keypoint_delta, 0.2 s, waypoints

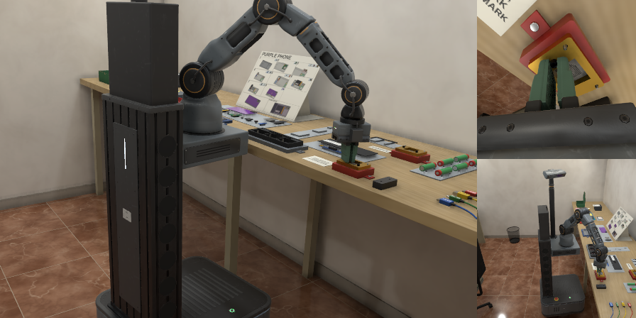R 338 379 1304, 1 100 0, 99 -1 16, 7. Base. Camera 422, 1 29 96, 100 -4 0

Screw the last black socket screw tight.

R493499499505500511489500488
